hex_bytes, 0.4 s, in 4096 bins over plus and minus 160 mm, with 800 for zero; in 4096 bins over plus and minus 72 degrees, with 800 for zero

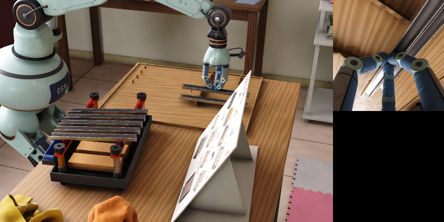R 167 743 1515, -2 100 -9, -29 -9 -95, 0, tips 0 -9 146, 5 4 146, -5 4 146. Base. Camera 1585, 0 48 87, 100 1 0

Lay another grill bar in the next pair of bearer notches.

5D9B186187F181C7E0E4D800800800800800800800800800800800800
